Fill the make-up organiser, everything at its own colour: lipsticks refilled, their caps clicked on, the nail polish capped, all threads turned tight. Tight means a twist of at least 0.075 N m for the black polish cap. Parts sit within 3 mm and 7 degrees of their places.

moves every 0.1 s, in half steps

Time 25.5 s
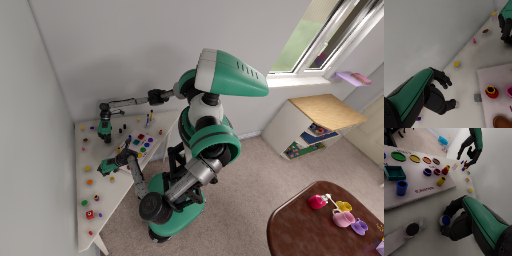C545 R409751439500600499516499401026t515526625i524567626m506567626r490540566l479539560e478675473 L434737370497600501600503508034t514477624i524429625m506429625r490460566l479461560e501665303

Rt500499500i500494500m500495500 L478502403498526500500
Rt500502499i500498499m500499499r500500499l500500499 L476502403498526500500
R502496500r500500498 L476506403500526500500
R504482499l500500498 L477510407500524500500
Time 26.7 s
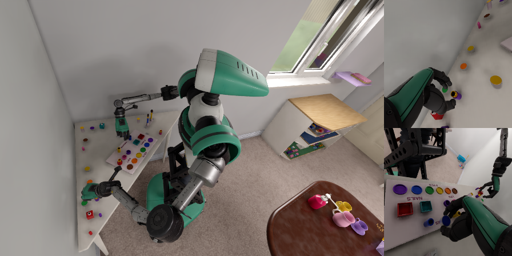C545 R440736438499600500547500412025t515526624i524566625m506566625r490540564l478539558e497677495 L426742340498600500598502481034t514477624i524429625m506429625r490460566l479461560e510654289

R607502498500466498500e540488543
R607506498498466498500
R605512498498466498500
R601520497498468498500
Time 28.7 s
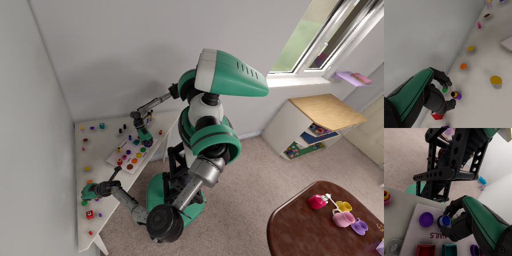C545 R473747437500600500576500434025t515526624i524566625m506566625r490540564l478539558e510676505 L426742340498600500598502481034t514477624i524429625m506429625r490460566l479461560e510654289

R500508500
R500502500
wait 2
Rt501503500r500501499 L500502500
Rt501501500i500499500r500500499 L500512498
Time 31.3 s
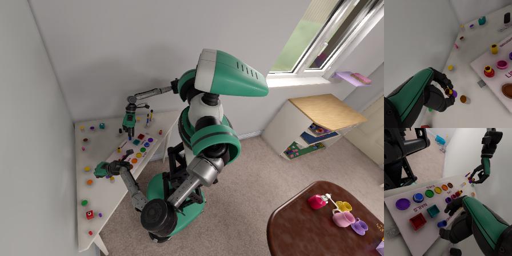C545 R445735447500600500506500400041t515519624i524575625m506575625r490540566l479539559e511670511 L434734368498600501593502462016t515470624i524439625m507439625r491459561l479460555e504655294

R454500515500538502500 L530498609500522500500e464516546
R456500515500538502500 L530500609500522500500e461512551
R456500515500538502500 L530500609500520500500e462514555
R454498515500538502500 L530504609500520500500
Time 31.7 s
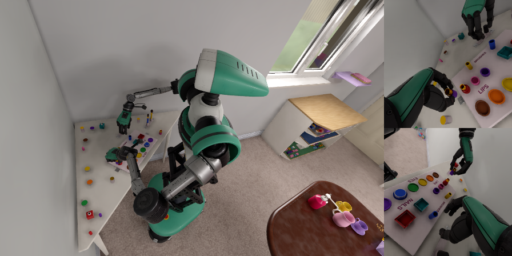C545 R436735450500600499482499402041t515519624i524575625m506575625r490540566l479539559e511670510 L440734388498600501587502450016t515470624i524439625m507439625r491459560l479460555e496658304

R454500517500538502500 L531508607500520500500
R454498515500538500500 L529516602502520500500
R456500515500538500500 L527524594502518500500
R454500515500538502500 L518530567500514500500e486518554
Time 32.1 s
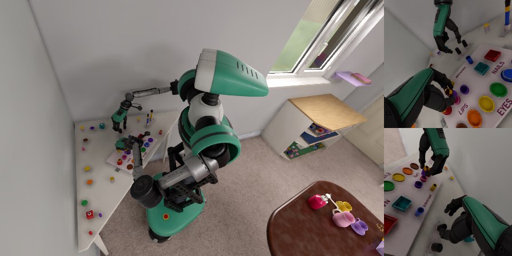C545 R426735454500600499452499412041t515519624i524575625m506575625r490540566l479539559e510672509 L447737413498600501577502437016t515470624i524439625m507439625r491459560l479460555e491664319

R454498515502536502500 L511532537500508500500e495512536
R454498515502536502500 L503524513
R456500513500538500500 L502512502
R456500513500538500500
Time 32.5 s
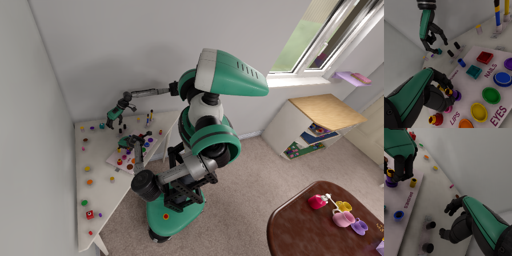C545 R416735457499600499430499429041t515519624i524575625m506575625r490540566l479539559e508674506 L448742418498600501575502434016t515470624i524439625m507439625r491459560l479460555e490666324

R454500517500538502500 L500500500
R454502517500538502500
R456502515500538502500
R456502513502538500500
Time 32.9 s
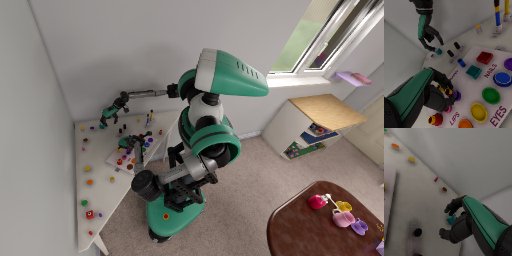C545 R406735460499600498413498451041t515519624i524575625m506575625r490540566l479539559e506676502 L448742418498600501575502434016t515470624i524439625m507439625r491459560l479460555e490666324

R454502515502538500500
R454504515500538500500
R456506515500538502500
R458508514502536502500
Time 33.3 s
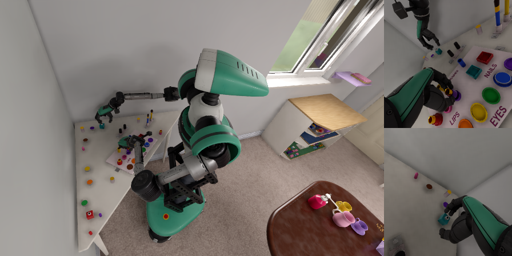C545 R396736463499600498403498477041t515519624i524575625m506575625r490540566l479539559e501680495 L448742418498600501575502434016t515470624i524439625m507439625r491459560l479460555e490666324

R461510512502532500500
R472516508500522500500
R485520505500514500500
R493514503
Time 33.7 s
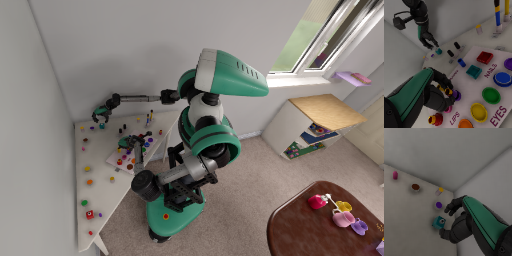C545 R390739466499600498400499494041t515519624i524575625m506575625r490540566l479539559e497682489 L448742418498600501575502434016t515470624i524439625m507439625r491459560l479460555e490666324

hold
hold
hold
hold
L500502498500500502500
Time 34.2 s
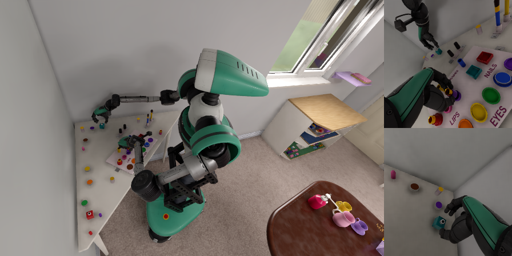C545 R390740466499600499400498495041t515519624i524575625m506575625r490540566l479539559e496682488 L448742418498600501575502434016t515470624i524439625m507439625r491459560l479460555e490666324

L500506498
L500510498
L500510500
L500510500t502494499r499499499l500500499
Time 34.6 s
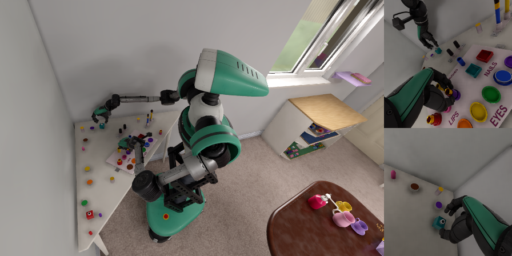C545 R390740466498600499400498495041t515519624i524575625m506575625r490540566l479539559e496682488 L448744417497600501575503434016t515470624i524439625m507439625r491459560l479460555e491667324

L500512500
L500512500
L500510500t501496499i499502499m500502499
L500506498t500499500i500501500m500501500
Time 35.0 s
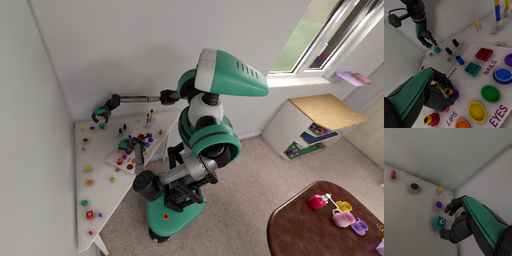C545 R390740466499600499400498495041t515519624i524575625m506575625r490540566l479539559e496682488 L448746417498600501575503434016t516470625i524439625m507440625r490458560l478460554e491668325

L500504498t499501500i500499500m500499500
Lt499502500i500499500m500498500
Lt500502500i500498500m500497500
Lt500503500i500497500m500497500
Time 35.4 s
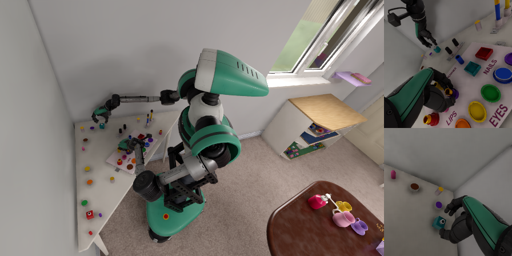C545 R390740466499600499400498495041t515519624i524575625m506575625r490540566l479539559e496682488 L448747417497600501575503434019t515472625i524437625m507438625r490458560l478460554e491668325

Lt500505500i500493500m500493500r500500502l500500502
Lt500504500r500502503
Lm500495500r500502504
Ll500500502
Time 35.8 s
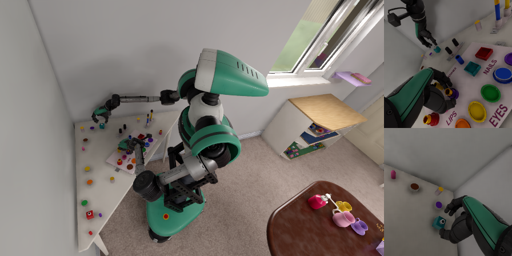C545 R390740466499600499400498495041t515519624i524575625m506575625r490540566l479539559e496682488 L448747417497600501575503434031t515476625i524431625m507431625r490460563l478460556e491668325

R500502500 L502494500t500502500i499498500m500497500r500500502
R500514500500498502500 L502480500t500505500i499495500m500495500r500500502
R500524500500496502500 L497466495500498500500l501500502
R500530500 L486458481500494500500r500500502
